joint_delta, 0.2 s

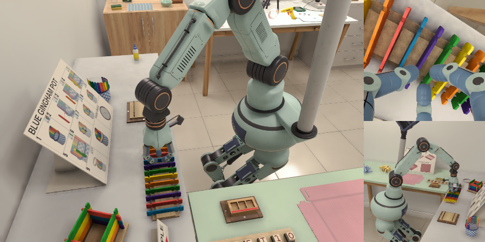R joints -26 24 99 -6 48 -56, 433 214 73, 0 0 -100, 8 100 0, 16, tips 0 -16 146, 14 8 146, -14 8 146. Torso joints 191. Base. Camera 481 720 674, -18 -73 -66, -97 23 1

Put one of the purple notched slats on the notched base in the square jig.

R502514502499484498501t500500500i500500501m500500501 B500500500
